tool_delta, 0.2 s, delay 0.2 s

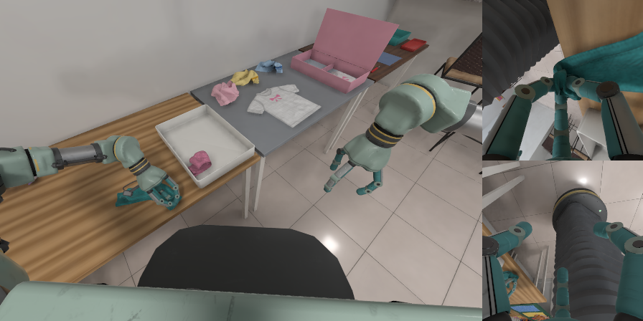R 275 425 263, -15 98 -10, 1 -10 -100, 89, tips 0 -53 147, 46 26 146, -46 26 147. L -244 599 286, 49 80 -34, -66 60 45, 3, tips 0 12 145, 6 -5 146, -5 -6 145. Base. Head 3 52. Camera 1425, 0 79 62, 100 0 0

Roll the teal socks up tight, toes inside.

R500500500500500500501t500500500i500501500m500501500 L499509490516500501497t500490495i487510491m512510491 B500500500
